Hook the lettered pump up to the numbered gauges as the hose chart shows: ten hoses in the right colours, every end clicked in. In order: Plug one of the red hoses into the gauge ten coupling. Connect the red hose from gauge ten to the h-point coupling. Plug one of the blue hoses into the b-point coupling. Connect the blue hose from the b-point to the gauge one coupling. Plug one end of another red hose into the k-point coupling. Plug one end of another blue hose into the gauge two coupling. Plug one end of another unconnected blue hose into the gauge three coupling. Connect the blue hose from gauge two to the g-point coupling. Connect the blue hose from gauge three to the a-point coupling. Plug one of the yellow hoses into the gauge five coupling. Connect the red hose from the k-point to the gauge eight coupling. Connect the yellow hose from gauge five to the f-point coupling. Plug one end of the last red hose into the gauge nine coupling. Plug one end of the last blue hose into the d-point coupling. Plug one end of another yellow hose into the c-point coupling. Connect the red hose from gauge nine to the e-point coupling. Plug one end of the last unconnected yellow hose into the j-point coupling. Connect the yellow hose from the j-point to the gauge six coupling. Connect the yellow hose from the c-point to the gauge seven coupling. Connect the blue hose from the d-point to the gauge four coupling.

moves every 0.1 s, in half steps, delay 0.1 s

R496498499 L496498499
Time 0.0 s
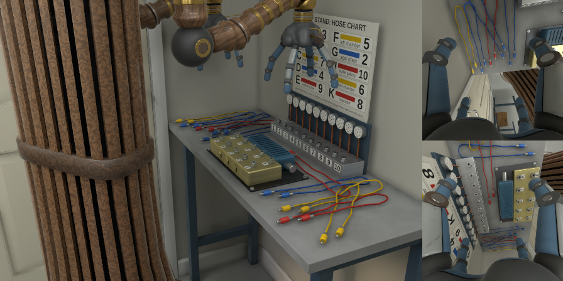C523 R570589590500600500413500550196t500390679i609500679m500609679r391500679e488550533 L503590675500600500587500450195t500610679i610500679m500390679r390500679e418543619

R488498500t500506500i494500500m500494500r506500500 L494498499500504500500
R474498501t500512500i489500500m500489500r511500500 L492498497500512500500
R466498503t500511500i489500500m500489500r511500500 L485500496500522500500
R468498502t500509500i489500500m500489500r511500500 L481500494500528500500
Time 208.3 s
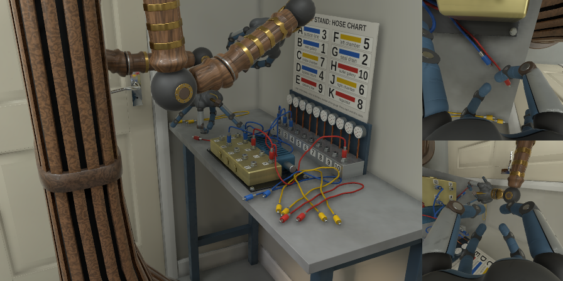C523 R525573602450556566532442575052t500464679i536500679m500536679r464500679e478570504 L496653647506600501468503405018t500519663i646500658m500481663r354500658e397567604

L500528514493486495500
L499526506
L498524498
L497516490
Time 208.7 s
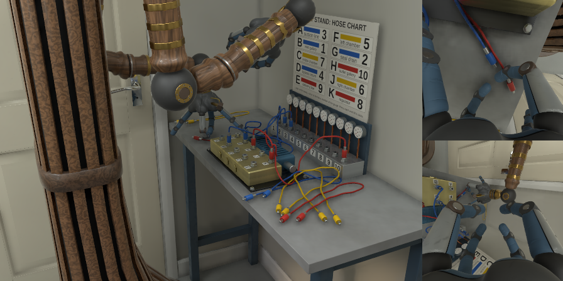C523 R525573602450556566532442575052t500464679i536500679m500536679r464500679e478570504 L496659650509600498476500403018t500519663i646500657m500481663r354500658e400567604

L496508482e491498505
L493502479
L493500477
L493500477
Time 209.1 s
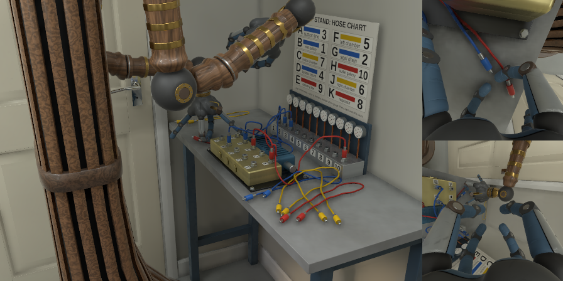C523 R525573602450556566532442575052t500464679i536500679m500536679r464500679e477570504 L495661646509600498476500403018t500519663i646500657m499481663r354500658e398567604

L493498477
L496498486
hold
L500500498
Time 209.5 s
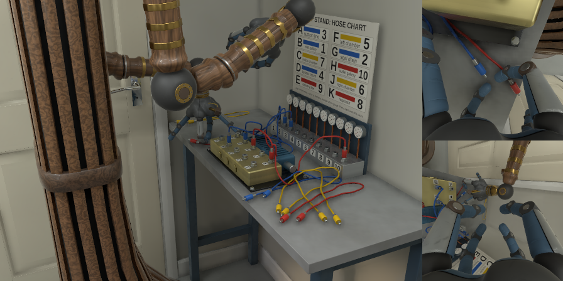C523 R525572602450556566532441574052t500464679i536500679m500536679r464500679e478570504 L494661643509600498476500403018t500519663i646500657m500481663r354500658e395566603

hold
hold
hold
L508498499500502500500
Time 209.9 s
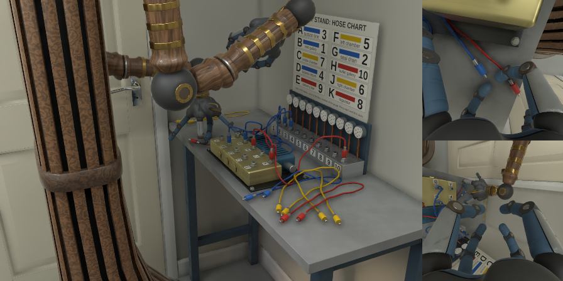C523 R525573602450556566532442575052t500464679i536500679m500536679r464500679e478570504 L494661643509600498476500403018t500519663i646500657m500481663r354500658e395566603

L518498500500506500500
L522498497
L517500492
L511502490
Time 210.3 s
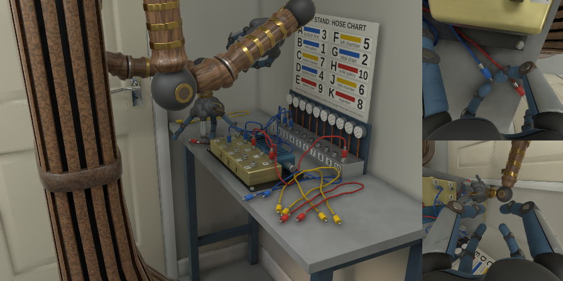C523 R525573602450556566532442575052t500464679i536500679m500536679r464500679e478570504 L498661642509600498473500404018t500519663i646500657m500481663r354500658e398567604

L507504493
hold
Lm501499501
hold
